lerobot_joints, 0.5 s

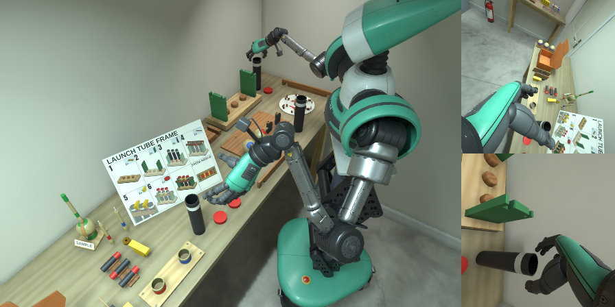R joints 11 51 40 57 -127 59 98, 386 -789 210, 14 -54 -83, 97 25 0, 65, tips 15 6 125, 24 86 126, 6 87 126, -10 40 66, -21 39 60. L joints 21 43 15 135 37 -111 120, 440 340 452, 72 -43 -54, -21 -88 42, 96, tips 15 12 123, 21 -106 124, 4 -106 125, -13 -107 122, -28 -104 102. Torso joints 437. Base. Camera 300 863 1057, 12 -71 -70, -99 -11 -6
{"right_j1.pos": 11.5, "right_j2.pos": 50.9, "right_j3.pos": 40.1, "right_j4.pos": 57.0, "right_j5.pos": -127.1, "right_j6.pos": 59.5, "right_j7.pos": 98.1, "right_grip.pos": 68, "right_thumb_x.pos": 14.7, "right_thumb_y.pos": 6.5, "right_thumb_z.pos": 124.7, "right_index_x.pos": 23.9, "right_index_y.pos": 86.3, "right_index_z.pos": 125.6, "right_middle_x.pos": 6.3, "right_middle_y.pos": 86.6, "right_middle_z.pos": 125.5, "right_ring_x.pos": -9.7, "right_ring_y.pos": 40.1, "right_ring_z.pos": 66.0, "right_little_x.pos": -21.5, "right_little_y.pos": 38.8, "right_little_z.pos": 59.8, "left_j1.pos": 20.9, "left_j2.pos": 43.2, "left_j3.pos": 14.8, "left_j4.pos": 135.4, "left_j5.pos": 36.9, "left_j6.pos": -111.0, "left_j7.pos": 119.7, "left_grip.pos": 100, "left_thumb_x.pos": 15.0, "left_thumb_y.pos": 12.0, "left_thumb_z.pos": 123.1, "left_index_x.pos": 21.1, "left_index_y.pos": -105.6, "left_index_z.pos": 124.2, "left_middle_x.pos": 4.0, "left_middle_y.pos": -106.2, "left_middle_z.pos": 125.3, "left_ring_x.pos": -12.6, "left_ring_y.pos": -106.9, "left_ring_z.pos": 121.5, "left_little_x.pos": -28.1, "left_little_y.pos": -104.4, "left_little_z.pos": 102.2, "t1.pos": 436.7, "forward.pos": 0.0, "left.pos": 0.0, "turn_left.pos": 0.0}

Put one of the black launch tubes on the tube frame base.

{"right_j1.pos": 11.8, "right_j2.pos": 49.5, "right_j3.pos": 39.3, "right_j4.pos": 53.9, "right_j5.pos": -126.4, "right_j6.pos": 56.3, "right_j7.pos": 95.2, "right_grip.pos": 57, "right_thumb_x.pos": 14.8, "right_thumb_y.pos": 10.4, "right_thumb_z.pos": 124.7, "right_index_x.pos": 23.9, "right_index_y.pos": 79.5, "right_index_z.pos": 125.6, "right_middle_x.pos": 6.3, "right_middle_y.pos": 79.0, "right_middle_z.pos": 125.5, "right_ring_x.pos": -9.8, "right_ring_y.pos": 40.1, "right_ring_z.pos": 66.0, "right_little_x.pos": -21.2, "right_little_y.pos": 38.7, "right_little_z.pos": 59.8, "left_j1.pos": 20.9, "left_j2.pos": 43.2, "left_j3.pos": 14.8, "left_j4.pos": 135.4, "left_j5.pos": 36.9, "left_j6.pos": -111.0, "left_j7.pos": 119.7, "left_grip.pos": 100, "left_thumb_x.pos": 15.0, "left_thumb_y.pos": 11.9, "left_thumb_z.pos": 123.1, "left_index_x.pos": 21.1, "left_index_y.pos": -105.6, "left_index_z.pos": 124.2, "left_middle_x.pos": 4.0, "left_middle_y.pos": -106.2, "left_middle_z.pos": 125.3, "left_ring_x.pos": -12.6, "left_ring_y.pos": -106.9, "left_ring_z.pos": 121.5, "left_little_x.pos": -28.1, "left_little_y.pos": -104.4, "left_little_z.pos": 102.2, "t1.pos": 436.7, "forward.pos": 0.0, "left.pos": 0.0, "turn_left.pos": 0.0}
